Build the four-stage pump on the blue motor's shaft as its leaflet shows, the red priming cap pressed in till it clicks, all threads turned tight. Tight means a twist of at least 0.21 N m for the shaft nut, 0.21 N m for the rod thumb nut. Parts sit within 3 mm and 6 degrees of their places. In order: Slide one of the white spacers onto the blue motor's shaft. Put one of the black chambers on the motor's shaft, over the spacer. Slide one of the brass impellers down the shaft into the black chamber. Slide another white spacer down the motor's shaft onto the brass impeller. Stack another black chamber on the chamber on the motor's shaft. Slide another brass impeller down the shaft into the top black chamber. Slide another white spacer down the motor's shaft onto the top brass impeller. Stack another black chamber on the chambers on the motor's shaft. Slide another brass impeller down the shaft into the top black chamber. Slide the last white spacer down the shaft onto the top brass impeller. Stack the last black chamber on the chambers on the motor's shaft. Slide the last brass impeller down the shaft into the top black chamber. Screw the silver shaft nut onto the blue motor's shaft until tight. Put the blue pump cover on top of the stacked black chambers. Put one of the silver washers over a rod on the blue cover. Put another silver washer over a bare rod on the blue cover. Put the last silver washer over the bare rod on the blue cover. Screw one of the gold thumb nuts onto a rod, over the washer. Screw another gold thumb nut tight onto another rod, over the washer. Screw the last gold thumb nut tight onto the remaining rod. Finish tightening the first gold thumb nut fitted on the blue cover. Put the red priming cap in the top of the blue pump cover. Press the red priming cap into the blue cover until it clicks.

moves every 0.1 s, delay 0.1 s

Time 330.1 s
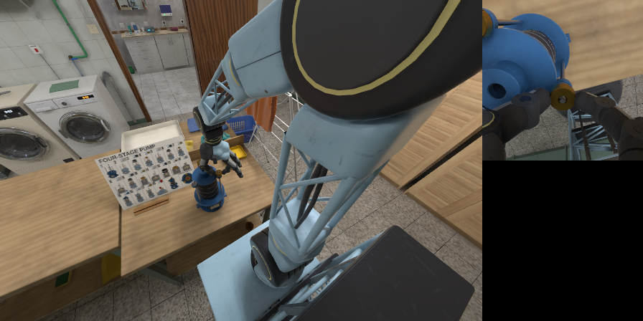C547 R475640365500600500600500505024t500475676i530598675m500522678r470596676e527503286

R500500500500544499500t500502500i500499500m500498500r500501500
R500501501500542500500t500501500i500502499m500501500r500502499
R500499501500517500500t500500499m500502500
R500499500500484500500
R500499500500461500500t500500499m500502500
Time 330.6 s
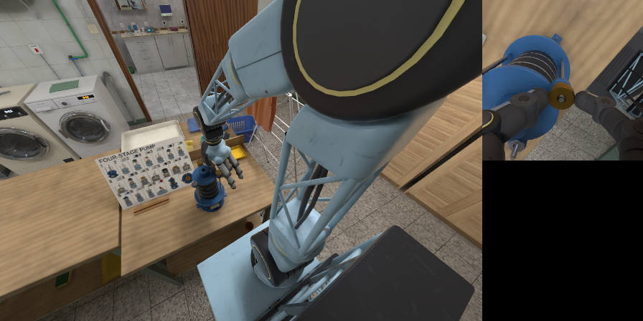C547 R475639365499600500588500453027t500473676i530598675m500523678r470598675e527503286

R501498500500455500500t500497500m500503500
R501498500500455500500t500496500m500503500
R500499499500455500500t500496500
R499499500500455500500t500497500
R500499500500455500500t500499500i500511494m500501500r500511494
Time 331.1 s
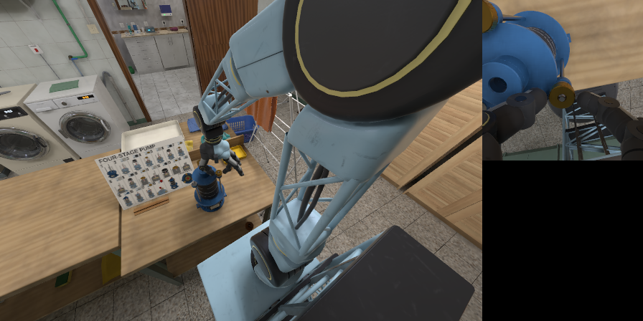C547 R475639365500600500596500527034t500470675i530598675m500527678r470598675e527502286

R500501501500456500500i500516490r500519489
R500502501500456500500i500516490m500501500r500519488
R500502500500456500500i500515489r500515489
R500501500499456500500i500513490m500499500r500510491
R500501500499456500500t500504500m500496500r500507494
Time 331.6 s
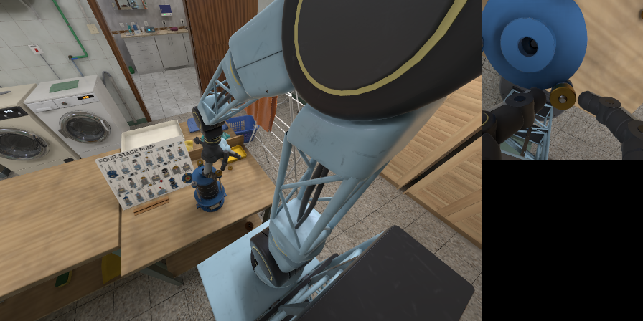C547 R475639365500600500549500587035t500469675i530618663m500528678r470619662e527503286

R500501501500456501500m500495500
R500501500500456501500t500504500m500495500
R500500500500455500500t500504500m500495500
R499500500500461500500t500504501m500501500
R499500500500490500500t500501501m500501500
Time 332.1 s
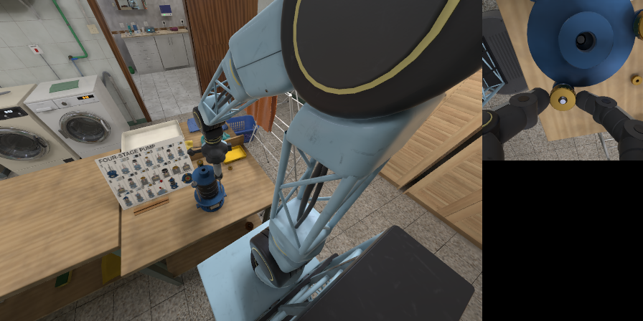C547 R475640365500600500474500597027t500473676i530624657m500524679r470625657e527503287

R500500500500523500500t500502499i500499501m500493498r500498501
R501500501500541500500t500505498i500493506m500486496r500494505
R500500500500545500500t500509496m500483494r500493506
R501500499500545500500i500492506r500492506
R501500499500545500500t500510497i500492506m500485495r500492506
